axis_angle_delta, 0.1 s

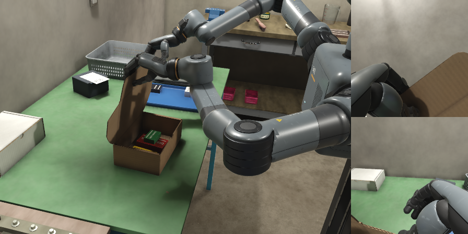R 661 -199 1096, 15 55 -82, 96 -26 0, 30, tips 17 24 123, 26 70 125, 6 70 125, -15 70 121. L 667 28 1134, 67 -8 -74, -74 8 -67, 3, tips 17 -34 124, 24 -54 124, 6 -52 125, -13 -53 122. Base. Camera 380 963 1548, 14 -86 -49, -98 -18 5

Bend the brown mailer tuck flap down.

right position: 0.0 0.0 0.0; gripper: 3.0; thumb: 0.0 0.0 0.0; index: 0.0 -0.1 0.0; middle: 0.0 0.0 0.0; ring: 0.0 0.0 0.0
left position: -0.8 0.1 -1.1; rotation: -0.08 -1.00 0.00 9.0; gripper: 0.0; thumb: 0.3 -2.8 -1.1; index: -0.1 1.3 -0.6; middle: 0.0 0.8 -0.4; ring: 0.0 0.5 -0.2
base: 0.0 0.0 0.0
